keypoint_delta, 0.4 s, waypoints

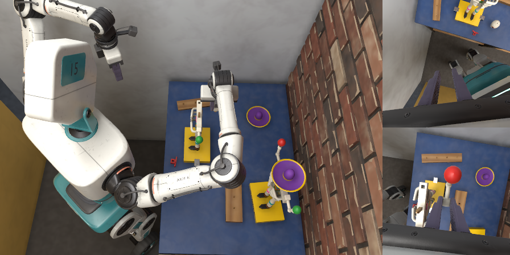R 109 1158 658, 0 98 18, 100 0 -2, 19. L -254 1017 717, 0 100 -1, 39 0 -92, 30. Base. Camera 1474, 1 90 44, 100 -1 0

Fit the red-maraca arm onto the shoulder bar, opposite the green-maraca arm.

R443466528518499499480500500 B500500500
